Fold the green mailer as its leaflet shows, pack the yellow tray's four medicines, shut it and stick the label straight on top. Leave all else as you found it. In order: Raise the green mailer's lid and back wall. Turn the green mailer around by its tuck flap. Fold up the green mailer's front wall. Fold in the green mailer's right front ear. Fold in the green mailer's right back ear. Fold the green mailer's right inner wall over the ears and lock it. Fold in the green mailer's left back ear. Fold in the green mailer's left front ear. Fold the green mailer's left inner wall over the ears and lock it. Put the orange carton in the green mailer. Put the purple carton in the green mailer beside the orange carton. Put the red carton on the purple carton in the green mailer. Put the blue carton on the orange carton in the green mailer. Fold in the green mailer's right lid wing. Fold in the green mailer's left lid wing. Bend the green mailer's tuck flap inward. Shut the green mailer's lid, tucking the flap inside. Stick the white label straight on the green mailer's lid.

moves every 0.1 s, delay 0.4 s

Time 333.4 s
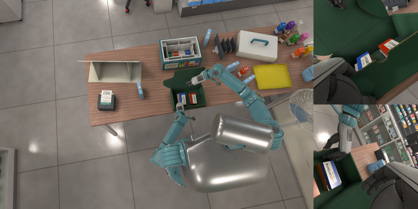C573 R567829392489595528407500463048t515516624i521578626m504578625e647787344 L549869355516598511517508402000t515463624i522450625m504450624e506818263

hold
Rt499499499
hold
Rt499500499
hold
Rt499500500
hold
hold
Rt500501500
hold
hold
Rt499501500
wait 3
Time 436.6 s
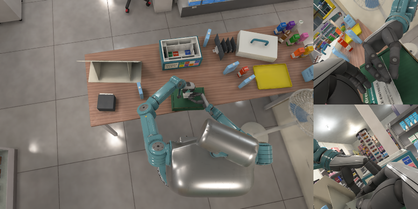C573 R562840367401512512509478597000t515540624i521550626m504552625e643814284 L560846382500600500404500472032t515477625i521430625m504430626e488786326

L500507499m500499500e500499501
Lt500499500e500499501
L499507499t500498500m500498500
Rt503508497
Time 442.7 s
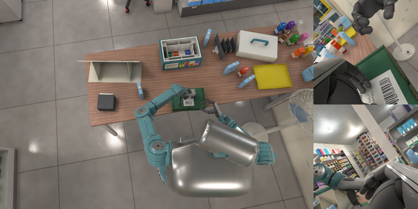C573 R580830348401512512509478597024t515527625i521566625m504567625e664808264 L561851371500600500404500472032t515477624i521429625m504430625e483789322

L501503480
L501506486
L500509494
L500510498
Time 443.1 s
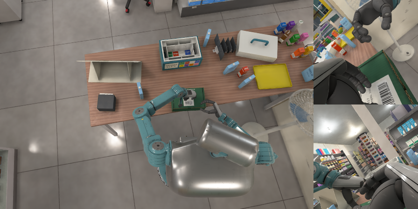C573 R580830348401512512509478597024t515527625i521566625m504567625e664808264 L561847366500600500404500472032t515476624i521429625m504429626e480789321

L500509500
L500506500
L499505500
Lt499500500
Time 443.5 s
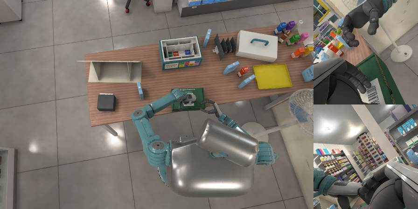C573 R580830348401512512509478597024t515527625i521566625m504567625e664808264 L561850361500600500404500472032t516476624i521429625m504430626e478791318

Lm499498500
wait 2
L499501500m500498501
L499497500
L499490501t500501500
L497483501
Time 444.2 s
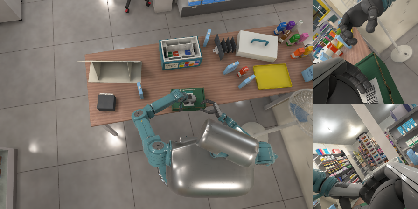C573 R580830348401512512509478597024t515527625i521566625m504567625e664808264 L562851361500600500404500472032t515476624i521429625m504430625e479792318

L489479502m500501500
L479478503
L472478504
L469478505e474483497
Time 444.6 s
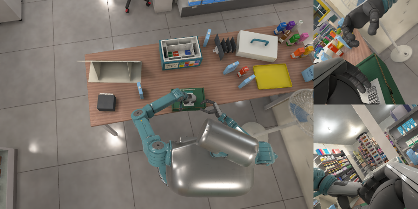C573 R580830348401512512509478597024t515527625i521566625m504567625e664808264 L561848361500600500404500472033t515477624i521429625m504429626e478791318

L468479505
L468479505
L468479505
L468480505
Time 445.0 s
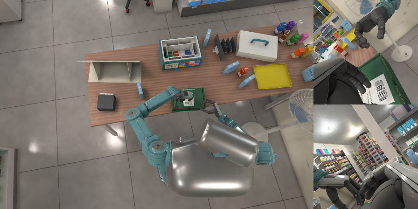C573 R580830348401512512509478597024t515527625i521566625m504567625e664808264 L552839363500600500404500472033t515477624i521429625m504429626e471787318

L474483504
L481487503
L490493502
L496498501
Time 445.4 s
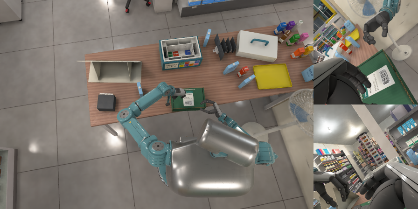C573 R580830348401512512509478597024t515527625i521566625m504567625e664808264 L538830365500600500404500472033t515477624i521429625m504430626e460780316

hold
hold
R502499500t500497500i500503500m500502500 L505504494
R504497501t500492500i500508500m500508500 L511508488500501500500
